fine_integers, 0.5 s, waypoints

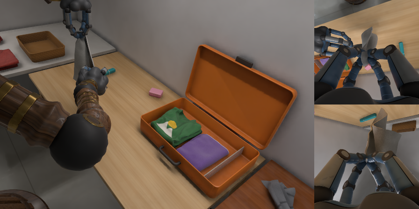R 660 46 248, 52 80 -31, -44 56 71, 5, tips 0 -13 175, 11 1 174, 2 12 173, -11 -4 173. L 643 160 404, -8 -10 -99, -52 85 -4, 5, tips 0 13 174, 12 -2 174, 2 -12 174, -10 3 173. Base. Camera 248 -861 850, 52 59 -61, 79 -61 8
65990,4609,24784,-1605,20780,12000,517,0,-1304,17465,1099,143,17382,155,1173,17314,-1055,-351,17265,64312,15985,40390,8139,-29293,1107,523,0,1301,17435,1224,-199,17362,222,-1182,17417,-1017,312,17294,0,0,0

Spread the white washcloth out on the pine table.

64387,2726,25653,-3718,22192,10915,27,0,101,16547,-1088,-39,15929,-42,-925,15906,941,-47,15965,62962,17227,38571,3972,-30951,2437,0,0,17,16583,-962,40,15869,25,1007,15887,896,-40,15971,1,-5,-2
